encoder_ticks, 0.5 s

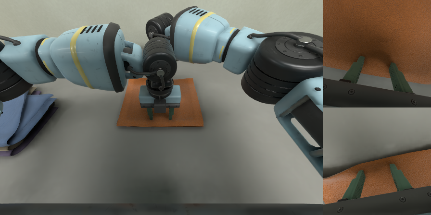R joints 131 -2 -99 48 -83 84 50, 656 2 25, 9 0 -100, 0 -100 0, 55. L joints 132 15 -94 101 -84 85 85, 466 3 24, 0 -1 -100, 0 -100 1, 55. Torso joints 278. Base. Head 0 52. Camera 228 0 372, 62 0 -78, 0 -100 0
3538,2026,917,2594,1105,3000,2611,55,3546,2219,974,3196,1092,3021,3019,55,278,0,0,2048,2049,2636

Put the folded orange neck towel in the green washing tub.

3530,2026,914,2594,1101,2992,2612,55,3538,2219,968,3196,1083,3014,3019,55,278,0,0,2048,2049,2635
